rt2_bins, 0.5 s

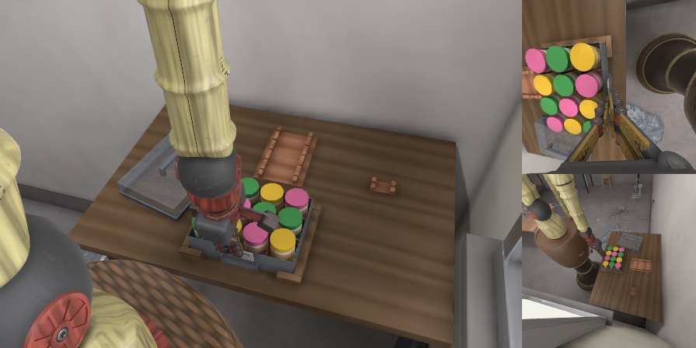R 351 113 93, 18 13 -98, -92 -34 -21, 1. Base. Camera 46 -237 766, 52 45 -72, 63 -78 -4

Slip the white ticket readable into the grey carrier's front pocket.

0 131 129 121 128 128 128 255 128 128 128
